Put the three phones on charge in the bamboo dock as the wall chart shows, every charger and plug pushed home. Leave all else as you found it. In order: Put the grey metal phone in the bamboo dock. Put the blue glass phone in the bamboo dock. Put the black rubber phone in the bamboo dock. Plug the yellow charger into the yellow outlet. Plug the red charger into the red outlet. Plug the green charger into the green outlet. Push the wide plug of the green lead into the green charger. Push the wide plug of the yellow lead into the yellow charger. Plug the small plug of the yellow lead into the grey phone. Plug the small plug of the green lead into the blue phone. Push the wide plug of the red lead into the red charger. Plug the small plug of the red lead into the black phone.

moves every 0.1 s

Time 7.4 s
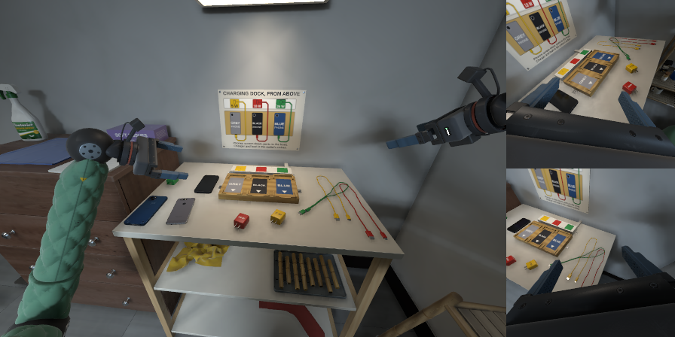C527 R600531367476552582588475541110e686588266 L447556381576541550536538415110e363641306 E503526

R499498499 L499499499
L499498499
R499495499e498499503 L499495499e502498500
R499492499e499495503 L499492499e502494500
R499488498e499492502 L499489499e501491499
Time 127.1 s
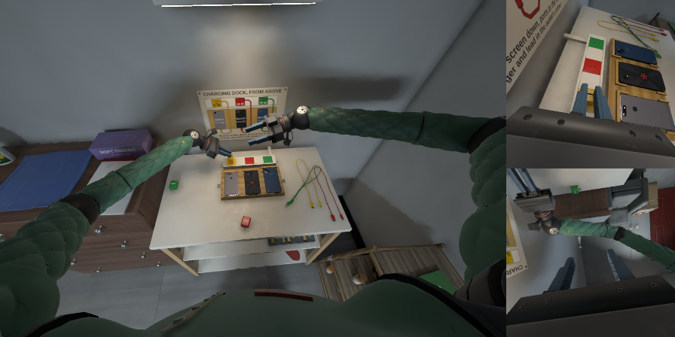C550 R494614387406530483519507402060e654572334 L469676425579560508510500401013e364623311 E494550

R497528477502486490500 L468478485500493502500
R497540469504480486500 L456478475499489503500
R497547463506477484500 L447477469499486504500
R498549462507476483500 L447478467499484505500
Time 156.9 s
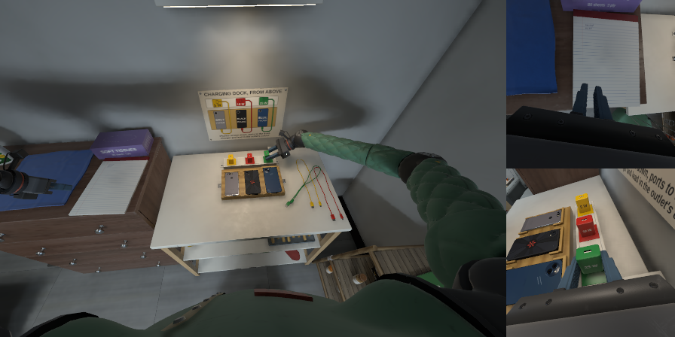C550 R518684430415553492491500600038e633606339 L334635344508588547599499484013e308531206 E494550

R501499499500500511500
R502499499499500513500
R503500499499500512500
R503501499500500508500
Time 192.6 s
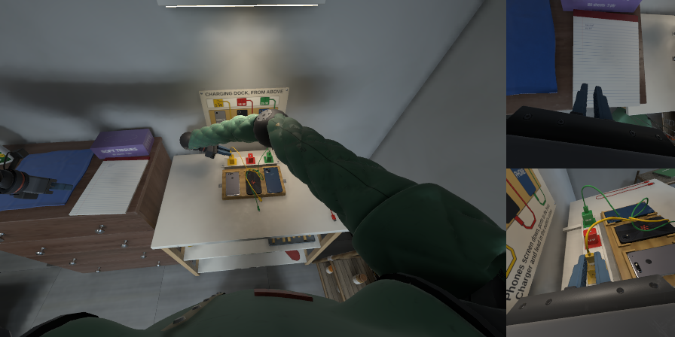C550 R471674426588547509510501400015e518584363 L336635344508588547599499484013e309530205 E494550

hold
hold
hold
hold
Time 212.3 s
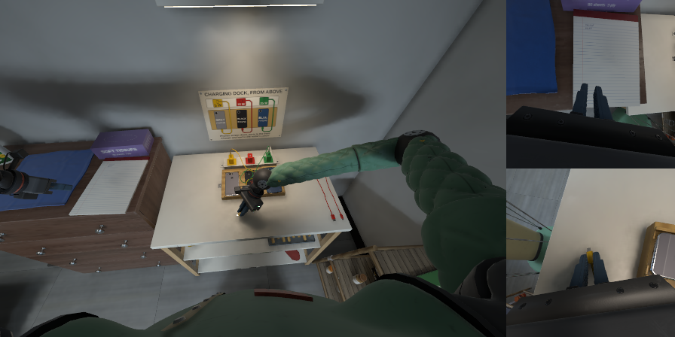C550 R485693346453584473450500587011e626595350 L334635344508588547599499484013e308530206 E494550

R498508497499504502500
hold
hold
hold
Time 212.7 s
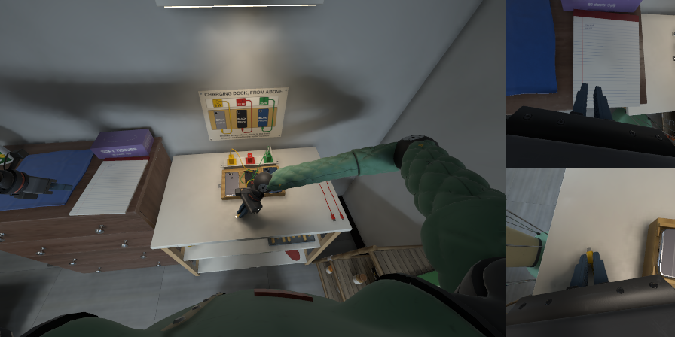C550 R485695346450583474453500589011e627597349 L334635344508588547599499484013e308530206 E494550

hold
hold
R501501499500500502509
R501503500499501503500
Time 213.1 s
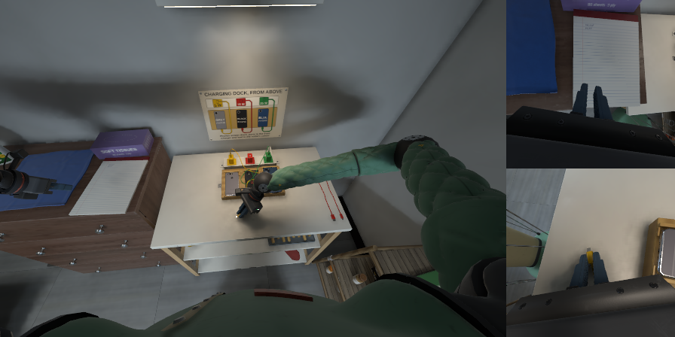C550 R485696346450582474453500588011e627598348 L334635344508588547599499484013e308530206 E494550

R501503500
R501502499
R501502499501499498500
R501502499503499495500
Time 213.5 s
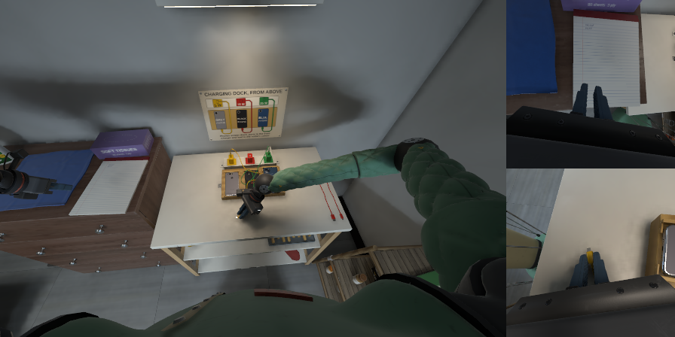C550 R485697346448581474454500589012e627599348 L334635344508588547599499484013e308530206 E494550

R500502499504500492500
R500503499505501491500
hold
R501502499501500498500e492499505
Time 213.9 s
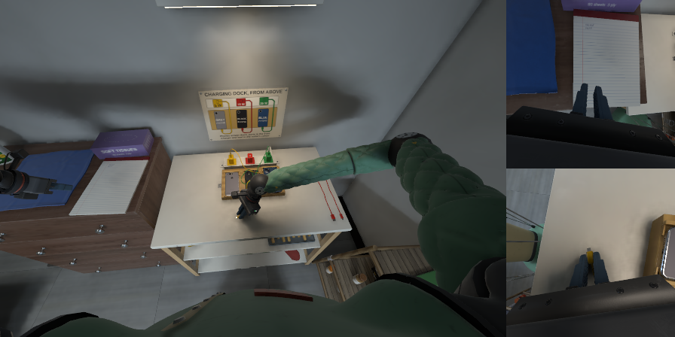C550 R485698346458588479454500589012e623597352 L334635344508588547599499484013e308530207 E494550

Re494499504
hold
R501502499501500500490
hold
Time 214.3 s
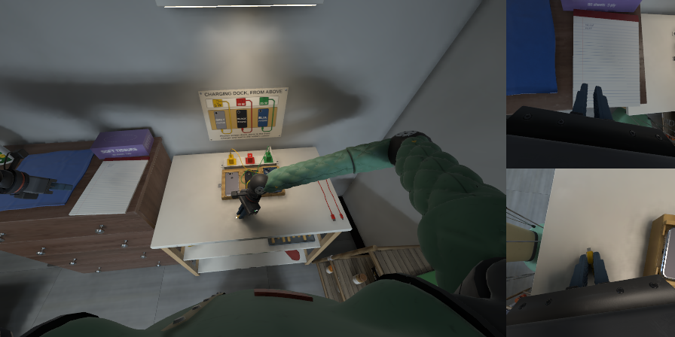C550 R485698346458588478454500589012e622596352 L334635344508588547599499484013e308530206 E494550

hold
R501501499500500500500
hold
hold
R501493499
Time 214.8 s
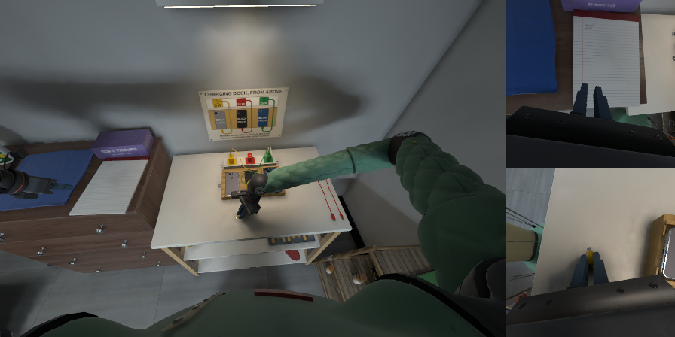C550 R485698346458588478454500589011e622596352 L334635344508588547599499484013e308530206 E494550

R501485499500501500500
R500479500500508500500
R499479502500516500500
R498483504500524501500
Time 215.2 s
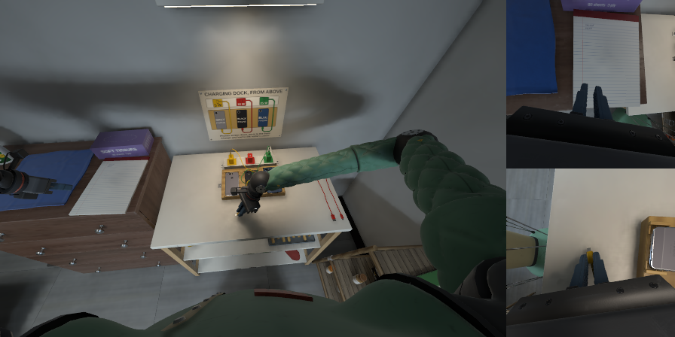C550 R485690346456588484465500594011e626594351 L334635344508588547599499484013e308530206 E494550

R497490504500530501500
R497493505501533501500
R497494506501533500500e503530482
R496495507500532500500e498530484
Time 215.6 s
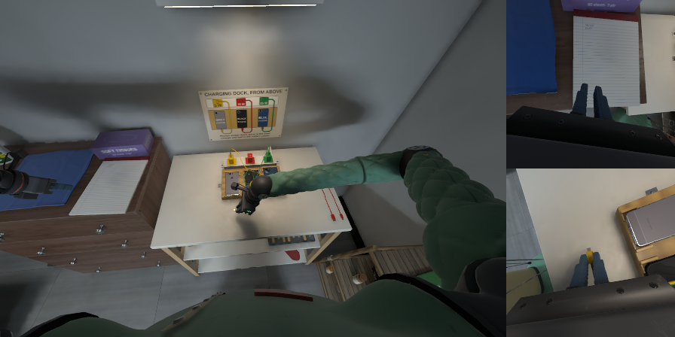C550 R483687349453588505510500599011e630605343 L334635344508588547599499484013e308530206 E494550

R496496507500532500500e494533484
R496497507501533500500e490535484
R496497507501533500500e485536485
R496498507501533500500e480535487
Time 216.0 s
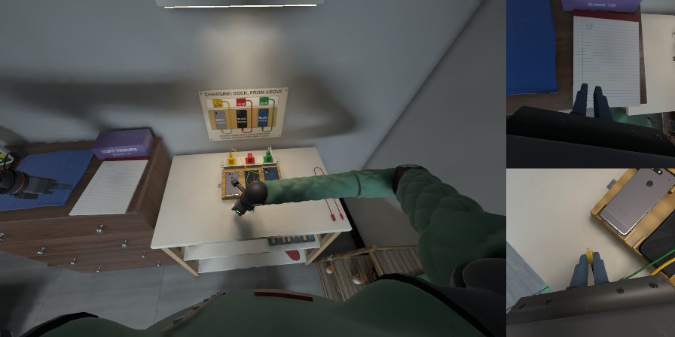C550 R481686353460588526555500584011e627619336 L334635344508588547599499484013e308530206 E494550

R496499507501534500500e475534489
R495500508501534500500e471533491
R495502509500533500500e468532492
R495505512500529500500e468527494
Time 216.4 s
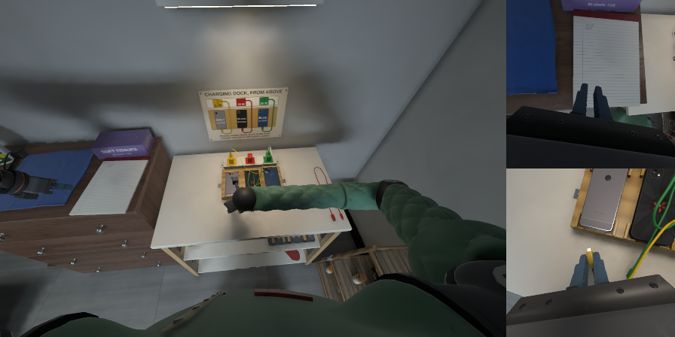C550 R479686357477588541588501548011e618632331 L334635344508588547599499484013e308530207 E494550

R495507514501524499500
R497508514501514499500
R498508513500505500500
R500505508500501500500
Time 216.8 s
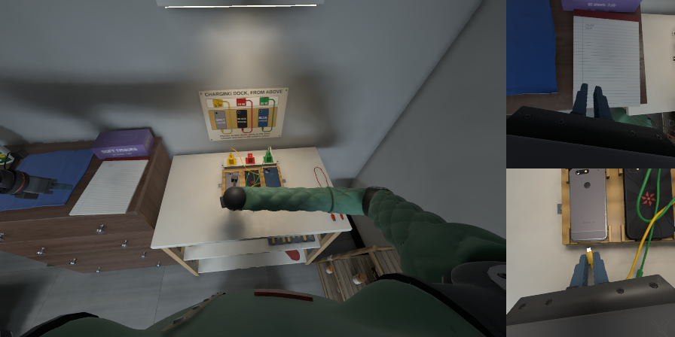C550 R477690363487588546596500526011e610638330 L335635344508588547599499484013e309530207 E494550

hold
hold
hold
hold
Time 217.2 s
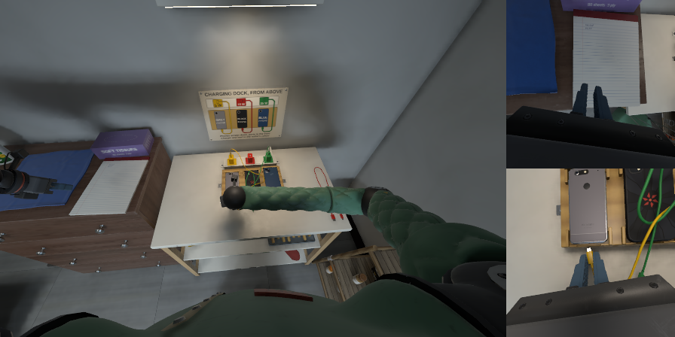C550 R477691363488588546596500526011e610638330 L334635344508588547599499484013e308530207 E494550

hold
hold
R500498502
R498497504
R498497505
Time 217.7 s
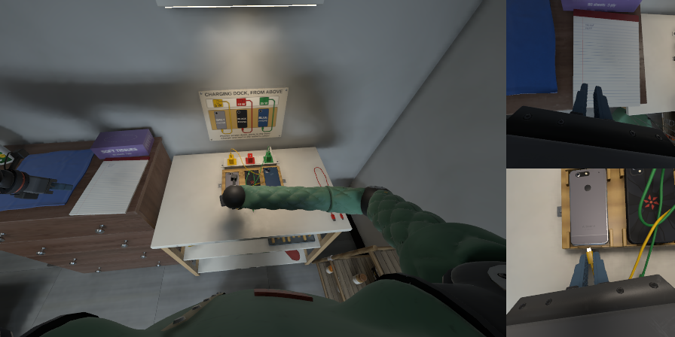C550 R476690365488588546596500526011e609638330 L334635344508588547599499484013e308530207 E494550

R500498504
R501499503
R502500502
R502501502
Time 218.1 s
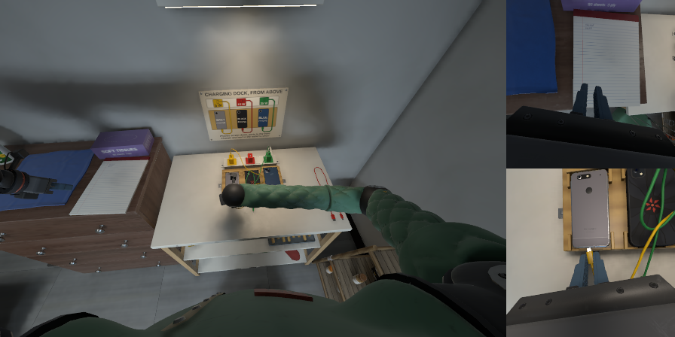C550 R476690366488588545596500527011e609638331 L334635344508588547599499484013e308530207 E494550

R503501502
R504500502500500500500
hold
R504499501
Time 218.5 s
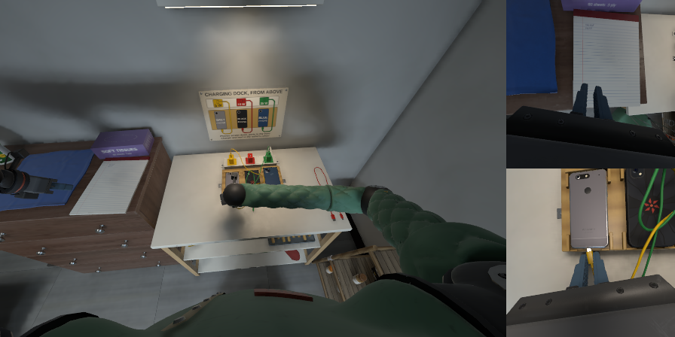C550 R477691366487588545596500527011e610638330 L334635345508588547599499484013e308531207 E494550

hold
R503499501500501500500
R503499501500503500500
R502499501501506500500
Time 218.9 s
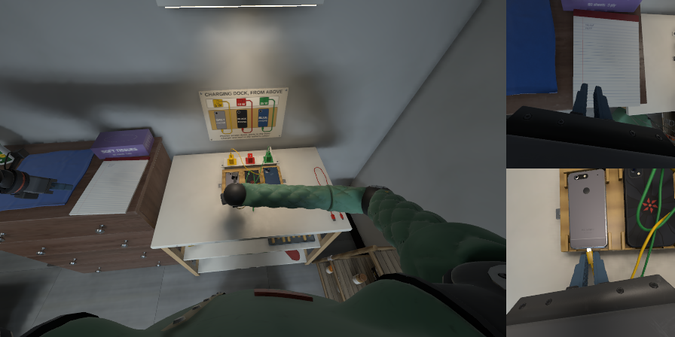C550 R477690366487589545596501526011e610638330 L334635344508588547599499484013e308531207 E494550

R501499501501510500500
R500499502501511500500
R499499502501510500500e484506502
R498499503500507500500e487499507
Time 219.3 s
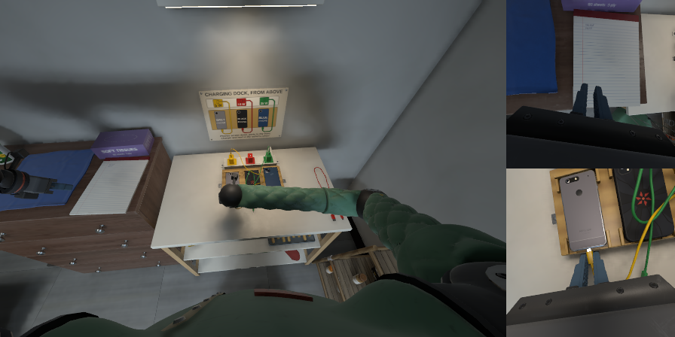C550 R477690366494588547599500512011e606641329 L335635345508588547599499484013e308531207 E494550

R498499503e490494510
R499499503e494495508
hold
hold
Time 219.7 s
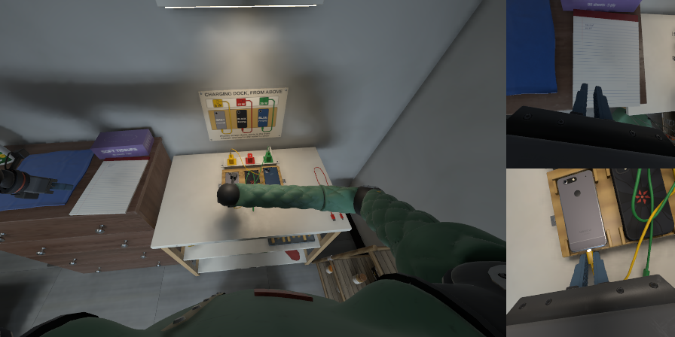C550 R476691366496589546600500509011e604639332 L334635345508588547599499484013e308531207 E494550

hold
R500499506
R499499509
hold
hold
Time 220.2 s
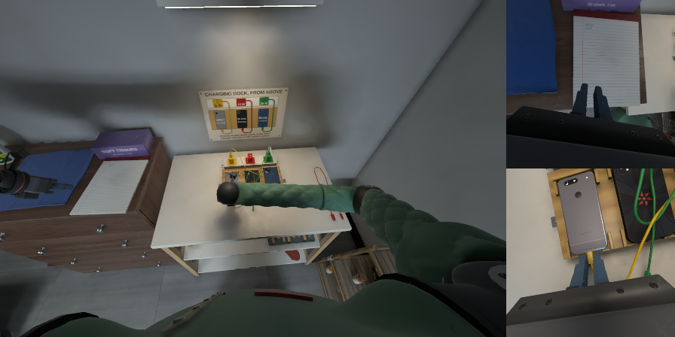C550 R476691368496589545600500509011e604639332 L334635345508588547599499484013e308531207 E494550

hold
R501498503
R501498502502500500519
R501499501
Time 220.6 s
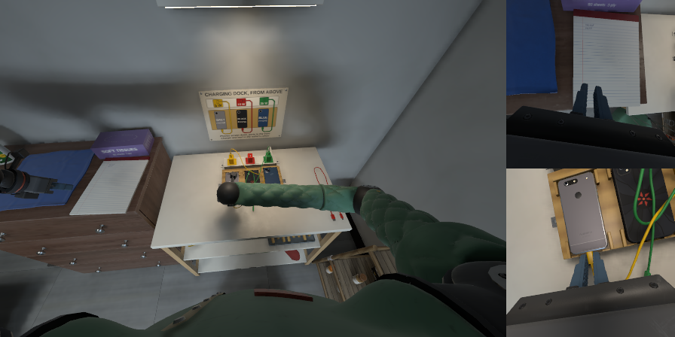C550 R476691368496589546600500509011e604639332 L334635345508588547599499484013e308531207 E494550

hold
hold
hold
hold
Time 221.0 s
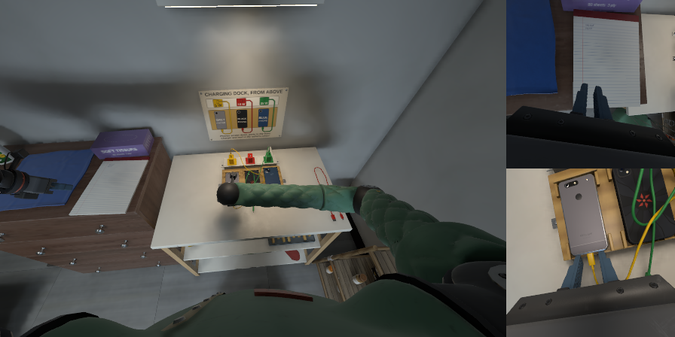C550 R476691368496588547600500509030e604639331 L335635344508588547599499484013e308530206 E494550

hold
R501493497 L509500500500503500500
R502487494500499500500 L518503501499509501500
R506479490501497501500 L532506502498517501500
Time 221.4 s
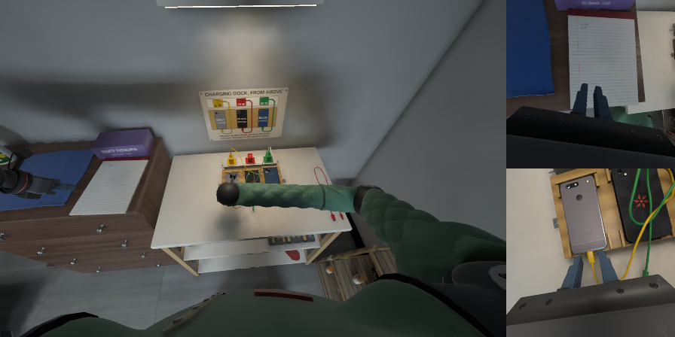C550 R476688367495588547600500510030e604639332 L338636345511588546598500478013e308532208 E494550

R511475488501493501500 L544509502498523501500
R522478490502484501500 L554511502498528501500
R533484493504476501500 L558512503498531501500
R540489495504471502500e562460496 L558511503498531502500
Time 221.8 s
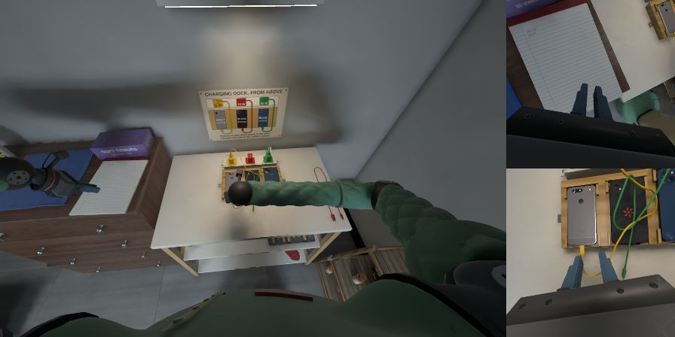C550 R484680363484586548595500531030e620631331 L359641346525590536582500442013e306542216 E494550

R542489496504469502500e565453493 L558511503498531502500
R543491496504468503500e564450488 L557511503498531502500
R542492496503468503500 L556511503498530502500
R541493496503468504500 L554511502499529502500
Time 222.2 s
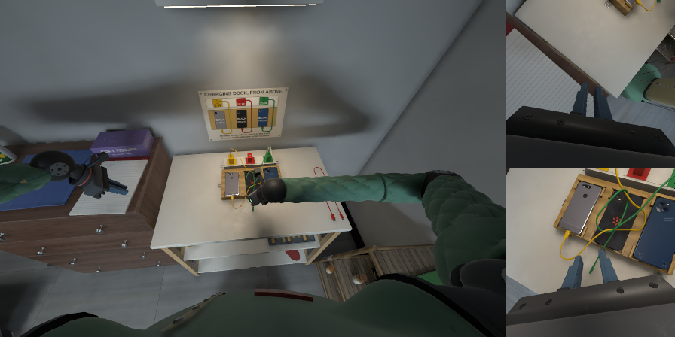C550 R501676361461583540572500570030e646610326 L382646348535592519548500412013e305559230 E494550

R542494497503467504500 L555511503499530502500e508544547
R541496496502469504500 L552510503499529502500e511543548
R537497497501473504500 L547508503499526503500e513540545
R532498497500476504500 L542509502500522502500
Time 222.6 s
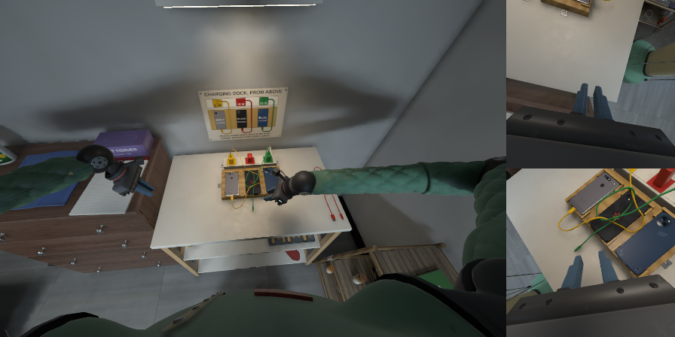C550 R517675359443579521535500594030e664588319 L403651349536593502507500400013e309576248 E494550

R527497498500479503500 L536507502500519502500
R525498498500482503500e506461508 L533507500500518502500
R523498498500483503500e503469507 L531505500500517501504
R523499498500483502500 L531505501501517501500
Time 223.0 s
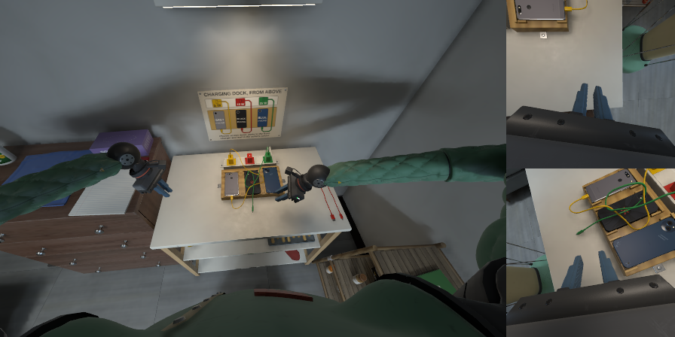C550 R528674359435576505507500600030e668572319 L418654350534594493480500402013e314587261 E494550

R523499498500483502500e506496493 L531506501501516502500
R522499497500483503500e508509486 L531507501500516502500
R525500496499481503500e508520481 L534507502500519501505
R532501496499476503500e507522481 L542509502501523501500
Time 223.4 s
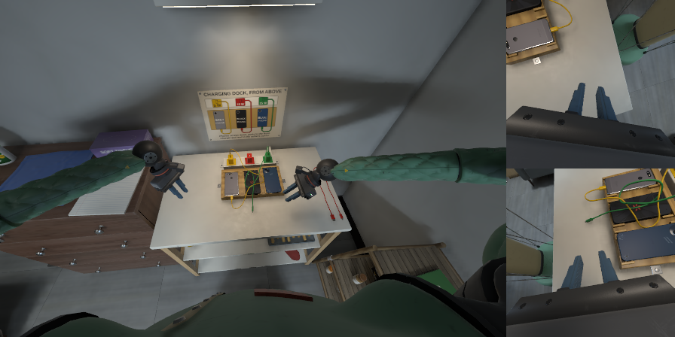C550 R538674358434574487481500598030e672573312 L431658351529595485455500411021e322596275 E494550

R537501496499471504500 L549512502502526502504
R541501496498469505500 L553514503502529502500
R541502497498468504503 L553515504502530502500
R540503496497468504500 L552516503502529502500
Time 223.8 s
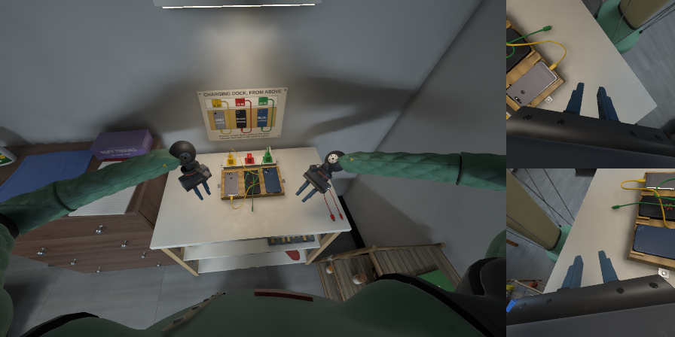C550 R554676356441569458442500581030e673577309 L452664352518596477423500436025e337607295 E494550

R541504495497468503504 L553516502502529501500
R541505495497468502500e485505521 L550516502502525501500
R541506495496467501500e482504525 L547516502502521501500
R540507496496467501500e481506525 L545517502502517500500
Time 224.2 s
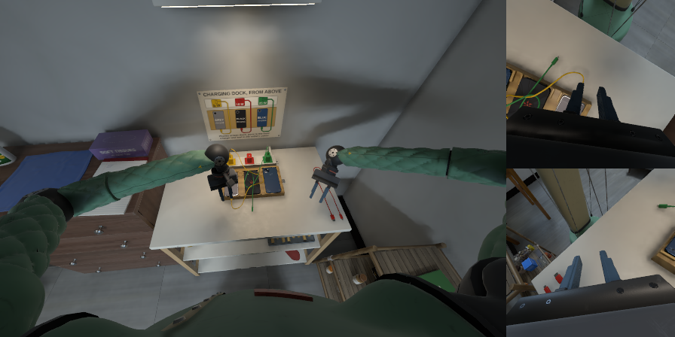C550 R572678354464564432411499546034e668578314 L474672353507596475405499469025e356614312 E494550

R541509496496469500500e482508522 L542517502502513500500
R542511496497472500500e485506518 L535514501501509500500
R544513496497475499500 L528511500501507500500
R543514496498479499500 L519507500501505499500
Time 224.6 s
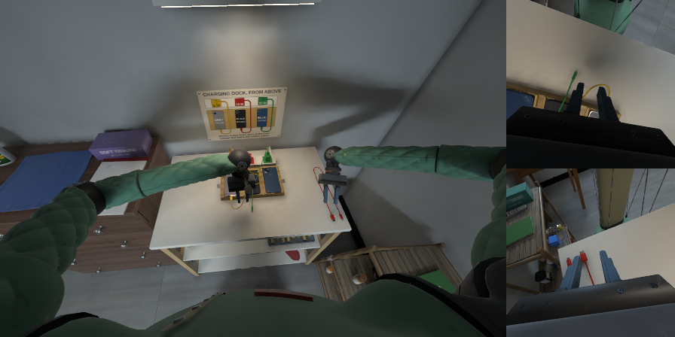C550 R590683353493559420400498508034e664580318 L490679354503597475401499485025e371619320 E494550

R538514496498484499500 L511503500501503499500
R526510498499489499500
R515506499500493498500
R507502499
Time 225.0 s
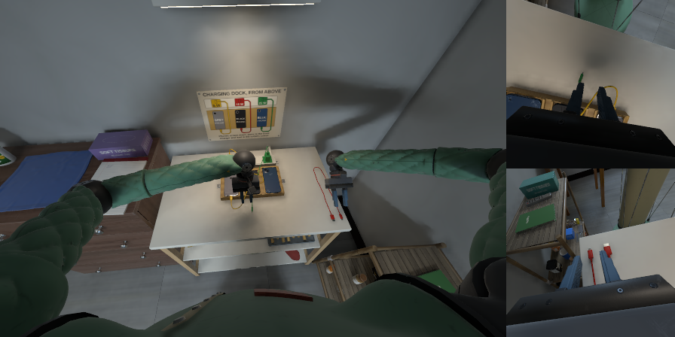C550 R602688352507557418400499490034e664581319 L493680354503597476401500487025e373620322 E494550

L499499499
hold
hold
hold
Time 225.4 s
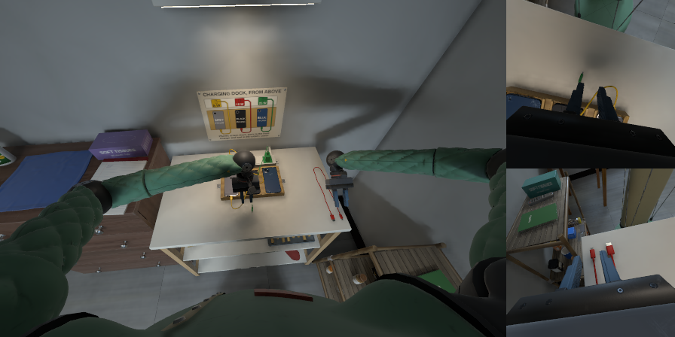C550 R602688352508557418401500490034e664581319 L493680354503597476401500487025e374620322 E494550

hold
hold
R498498499 L498499499
R497498499 L497500499
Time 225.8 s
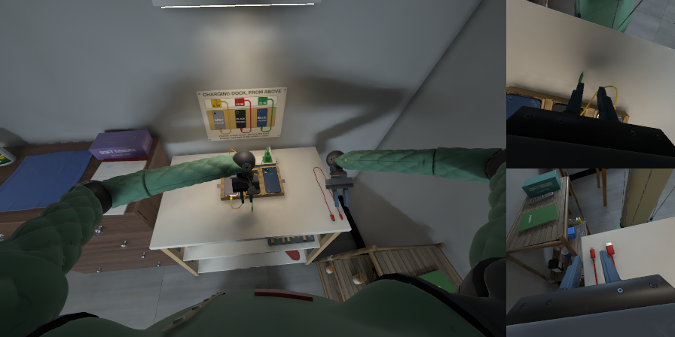C550 R602688352508557419401500490034e664581319 L493680354503597476401500487025e373620322 E494550

hold
L498499499
hold
hold
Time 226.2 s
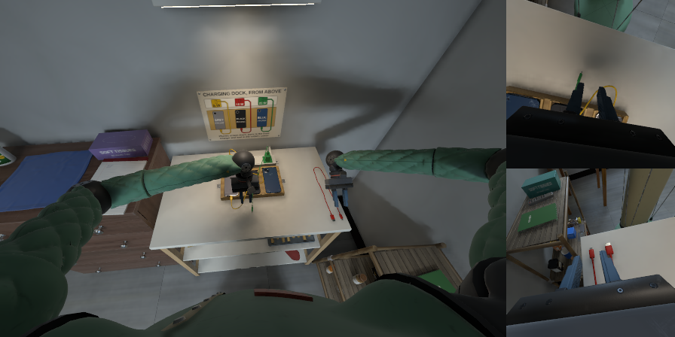C550 R602688352508557419401500490034e664581319 L492680354503597476401500487025e373620321 E494550

L502501499
L505503499
L509508498500501500500
L513512498500501500497
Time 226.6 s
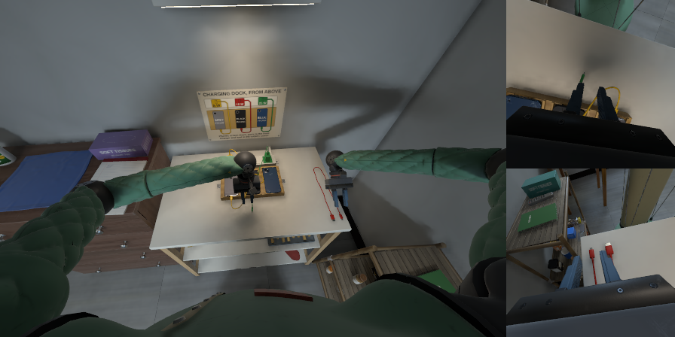C550 R602688352508557419401500490034e664581319 L494682354503597476401500488025e375621322 E494550

L515513499
L513512499
L510509498
L505505498
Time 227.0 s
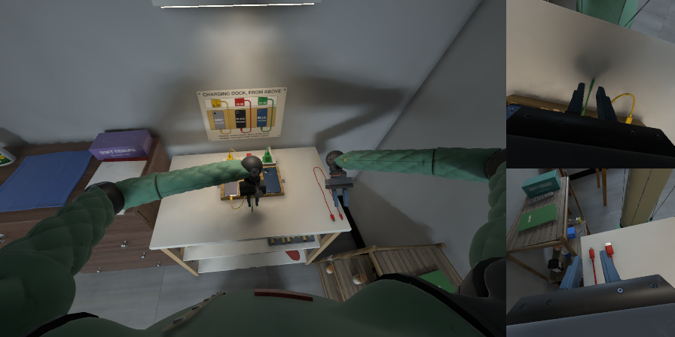C550 R602688352508557419401500490034e664581319 L500687354502597475401500488022e381624323 E494550

L502501499
hold
hold
L499499499
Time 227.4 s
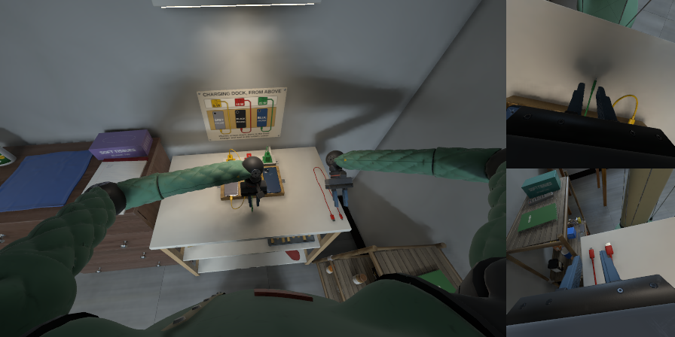C550 R602688352508557419401500490034e664581319 L501688354503597476401500488022e381624323 E494550

hold
hold
hold
L500499498499502500500
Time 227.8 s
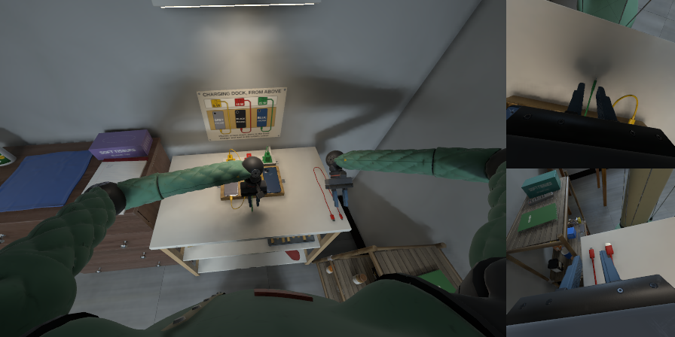C550 R602688352508557419401500490034e664581319 L501688354503597476401500488022e381624323 E494550

L502500497497504500500
L505501496494507499500
L507502495491508499500
L505504496492507499500
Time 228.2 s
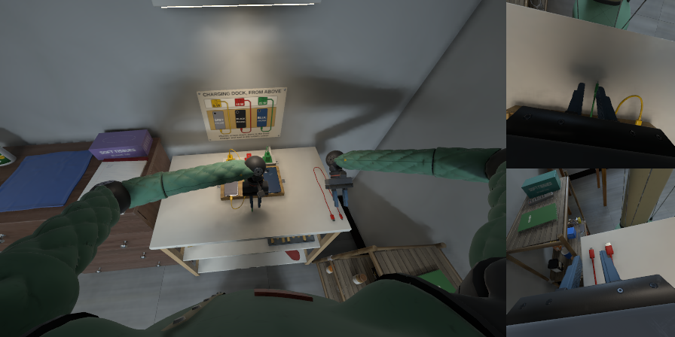C550 R602688352508557419401500490034e664581319 L503689353501595467400500497022e385625325 E494550

L502506497495505500500
L501506498
L500505499
L499507499
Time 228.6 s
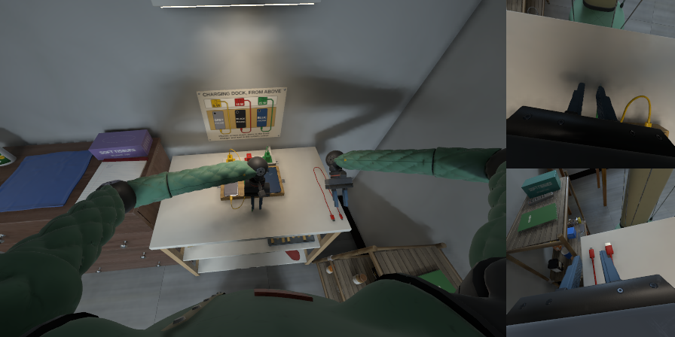C550 R602688352508557419401500490034e663581319 L504692352499593463400500502022e388626326 E494550

L498509499
L497505499
L495501499
L493500498
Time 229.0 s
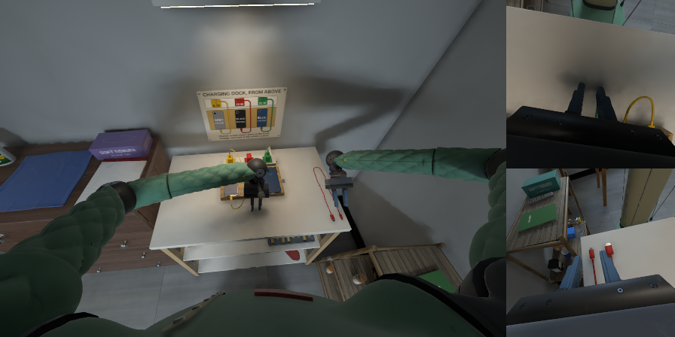C550 R602688352508557419401500490034e663581319 L503695353499593463400500502022e387626325 E494550

L492500498
L493501498
L494502499
L495502499
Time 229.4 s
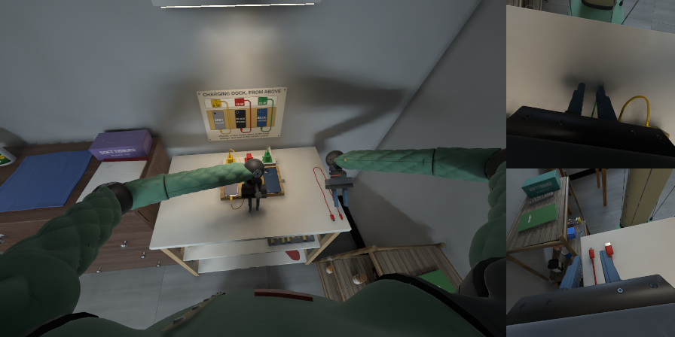C550 R602688352508557419401500490034e664581319 L500695353499593463400500502022e385626324 E494550

L494503499
L490503501
L486502502500500500495
L489505502
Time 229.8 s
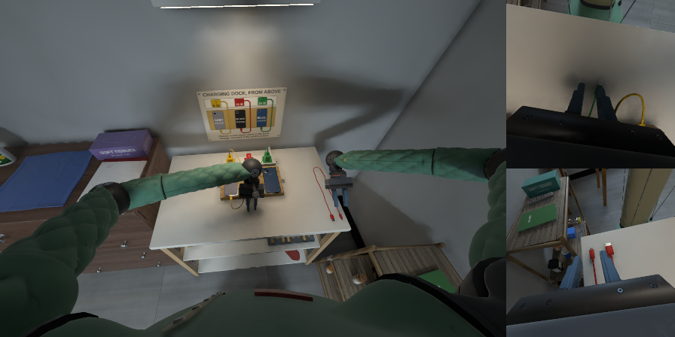C550 R602688353508557419401500490034e663581320 L497695354499593463400500502023e382625324 E494550

L496506500
hold
L500501499500500500484
hold
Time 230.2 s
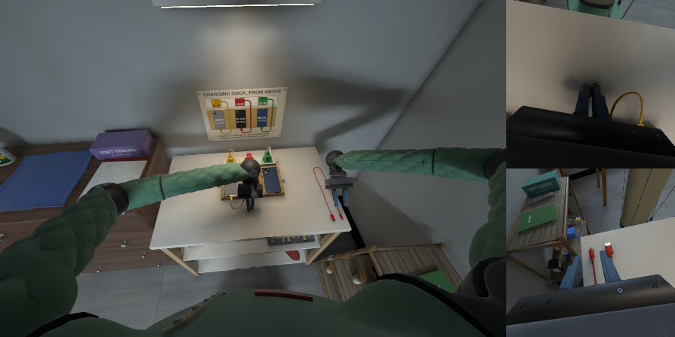C550 R602688352508557419401500490034e664581319 L496696354499593463400500501000e383625323 E494550

L499499499500500500505
hold
hold
hold
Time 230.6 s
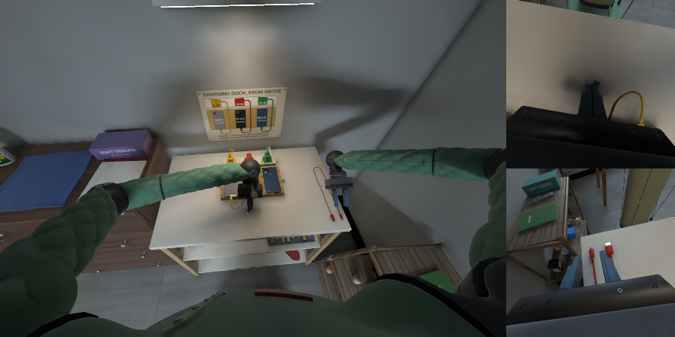C550 R602688352508557419401500490034e664581319 L496697354499593463400500501000e382625323 E494550

hold
hold
L500496499
L500494499500500500507
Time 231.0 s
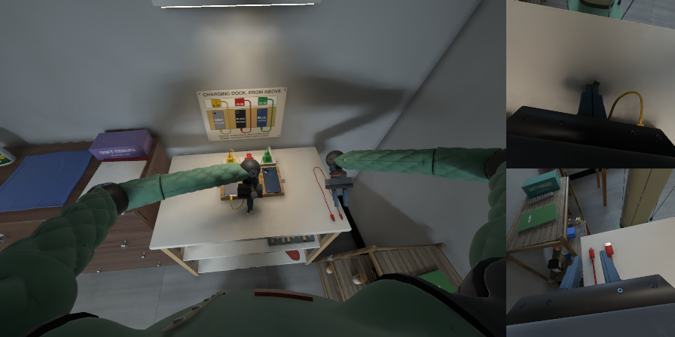C550 R602688352508557419401500490034e664581319 L496696354499593463400500501000e382625323 E494550

L499490499502502500500
L498488499504504499515
L498488500507507499500
L498491500509509499504
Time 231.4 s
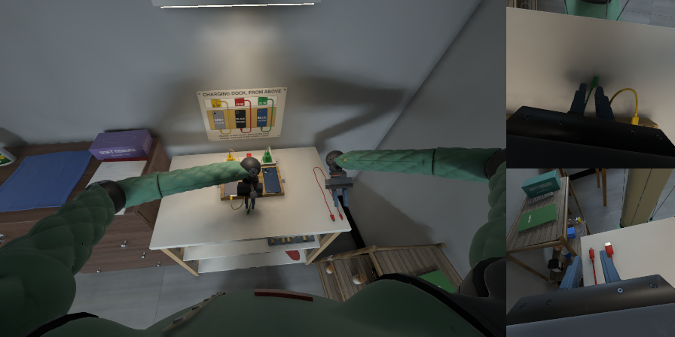C550 R602688352508557419401500490034e664581319 L496692354498595468400500507018e381623324 E494550

L498492500508508499500
L498495500505505499500
L499497500
L500499499501501500500
